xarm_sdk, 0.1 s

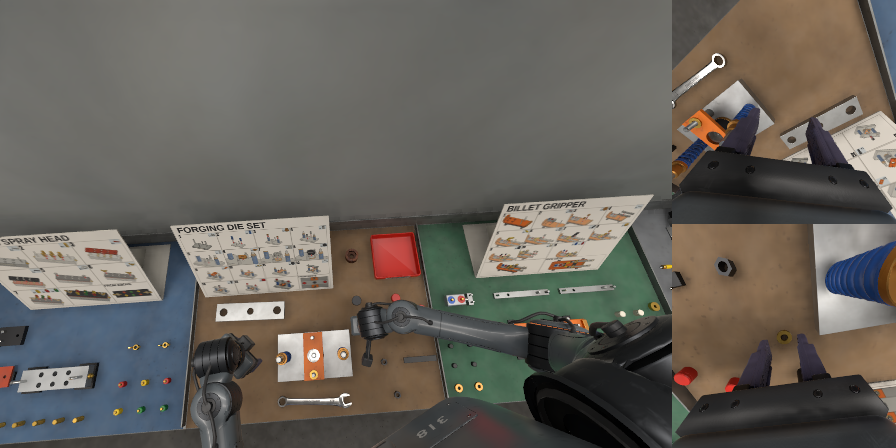R 199 -123 40, 0 0 -100, 42 91 0, 38. L 292 196 147, 0 0 -100, 94 35 0, 66. Base. Head -29 69. Camera 209 -27 996, 32 -17 -93, -48 -88 0
right.set_servo_cartesian([199.3, -123.2, 40.1, 180.0, 0.1, 155.2])
right.set_gripper_position(340)
left.set_servo_cartesian([291.7, 196.1, 147.1, -179.9, -0.1, 110.2])
left.set_gripper_position(593)
base.move(0.0, 0.0, 0.0)
head.move(-28.7, 68.6)

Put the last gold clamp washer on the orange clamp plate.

right.set_servo_cartesian([199.7, -122.5, 22.8, 180.0, 0.1, 155.3])
left.set_servo_cartesian([291.8, 196.2, 147.2, -179.9, -0.1, 110.2])
base.move(0.1, 0.0, 0.0)
